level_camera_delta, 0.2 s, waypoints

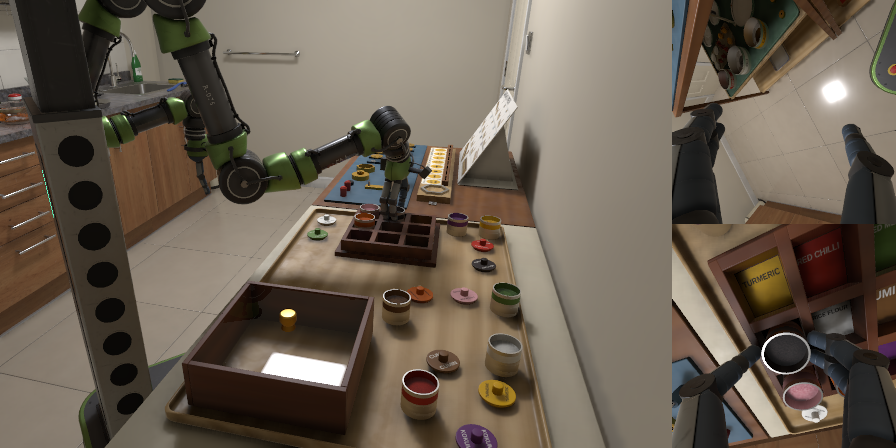R 155 448 1123, 0 100 0, -48 0 -88, 50, tips 0 -34 145, 12 33 146, -12 34 147. L -351 454 1437, 47 82 32, -68 57 -46, 126, tips 0 75 145, 12 -74 147, -12 -74 147. Base. Camera 510, 0 40 92, 100 -1 0

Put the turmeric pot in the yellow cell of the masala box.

R503481500500500500501t500499500i500500500m500500499 L500500500 B500500500
